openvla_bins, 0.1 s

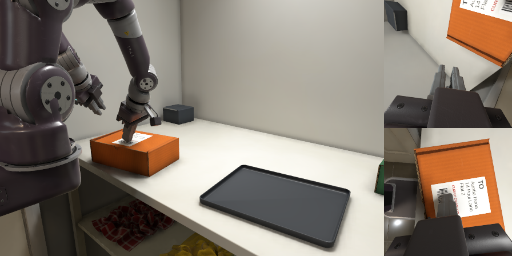R -207 28 906, -35 75 56, 50 -35 79, 0. L -319 -66 967, 15 55 82, -39 80 -46, 14. Base. Camera 362, -1 -96 -27

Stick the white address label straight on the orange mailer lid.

128 126 127 128 128 128 5 128 128 128 128 128 128 39 128 128 128
